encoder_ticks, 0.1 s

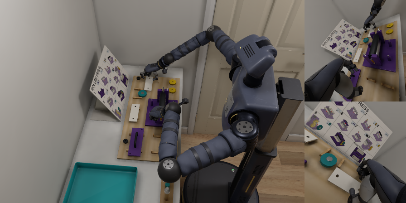R joints 84 65 -119 84 49 -15 51, 605 -418 857, 15 2 -99, 98 10 16, 34, tips 15 13 111, 15 81 112, 6 43 74, -10 40 66, -21 39 60. L joints 80 38 -89 125 50 -67 55, 446 25 987, 1 0 -100, -78 62 -1, 46, tips 15 -16 124, 24 -77 125, 6 -77 125, -10 -40 66, -21 -40 59. Torso joints 731. Base. Camera 293 947 2147, 14 -67 -73, -98 -20 0
3007,2787,698,3007,2608,1883,2623,34,15,13,111,15,81,112,6,43,74,-10,40,66,-21,39,60,2955,2477,1034,3473,2620,1288,2676,46,15,-16,124,24,-77,125,6,-77,125,-10,-40,66,-21,-40,59,731,0,0,2048

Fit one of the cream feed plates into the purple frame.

2996,2784,705,3002,2599,1886,2630,35,15,13,111,15,81,112,6,43,75,-10,40,66,-21,39,60,2955,2477,1034,3473,2620,1288,2676,46,15,-15,124,24,-77,125,7,-78,125,-10,-40,66,-22,-40,59,731,0,0,2048
